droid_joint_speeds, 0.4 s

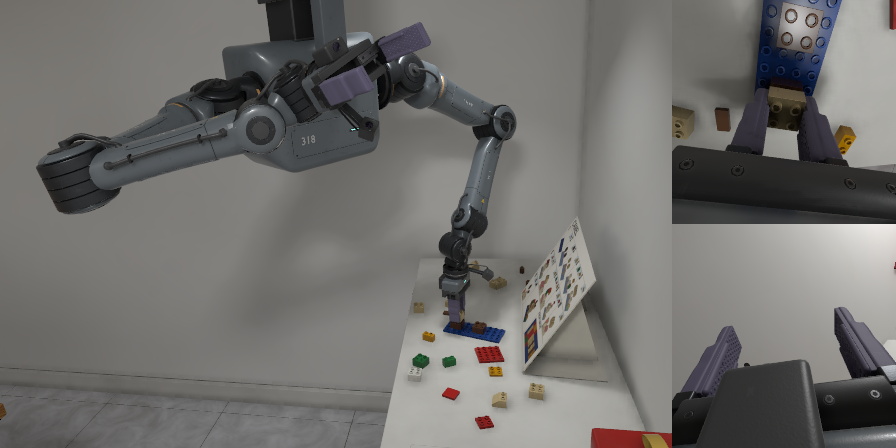R joints 69 68 -64 132 20 -60 85, 583 -264 808, 97 -3 23, 6 -93 -36, 94. L joints 19 65 -98 105 -16 -38 -55, 125 336 47, 0 0 -100, 37 -93 0, 31. Torso joints 612. Base. Camera 1076 -701 848, -78 53 -34, 59 80 -10

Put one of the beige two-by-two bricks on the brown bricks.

[0.00, 0.00, 0.00, 0.00, -0.01, 0.00, 0.00, 0.00, -0.02, -0.06, 0.00, -0.09, 0.02, 0.03, -0.01, 0.98, 0.000, 0.000, 0.000, 0.000]
